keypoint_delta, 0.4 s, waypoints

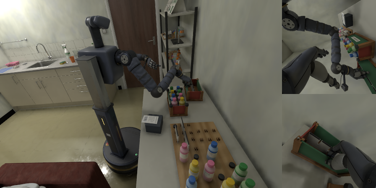R 346 685 1111, 5 100 2, 98 -5 -18, 0, tips 15 41 124, 24 54 125, 6 55 125, -10 43 56, -22 42 51. L 95 498 1219, 85 28 -44, 41 18 90, 96, tips 15 12 123, 21 -106 124, 4 -106 125, -13 -107 122, -28 -104 102. Base. Camera 1572, -7 54 84, 99 13 0

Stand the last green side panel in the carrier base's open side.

R500500500496501501505500499t500496500i501504500m500504500r500499500l501500500 L500500500 B500500500
